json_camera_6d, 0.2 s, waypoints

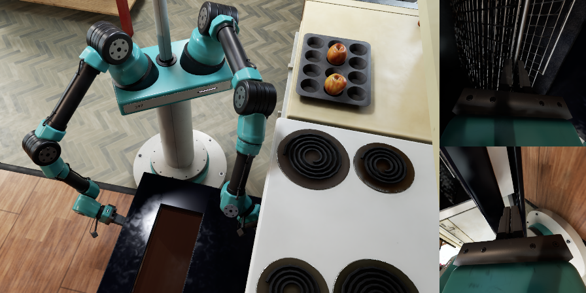R -442 344 1821, 87 42 25, -44 44 78, 0. L 166 310 1466, 63 73 25, -64 32 70, 8. Camera 1987, 2 -58 -82
{"right": {"position": [-0.442, 0.344, 1.821], "rotation": [-0.219, 0.790, -0.572, -0.437, 0.445, 0.782], "gripper": 0.000}, "left": {"position": [0.166, 0.310, 1.466], "rotation": [-0.433, 0.599, -0.674, -0.644, 0.318, 0.696], "gripper": 0.008}}

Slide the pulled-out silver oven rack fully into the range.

{"right": {"position": [-0.441, 0.345, 1.821], "rotation": [-0.219, 0.791, -0.571, -0.441, 0.441, 0.781], "gripper": 0.005}, "left": {"position": [0.170, 0.312, 1.466], "rotation": [-0.435, 0.599, -0.673, -0.642, 0.317, 0.698], "gripper": 0.000}}
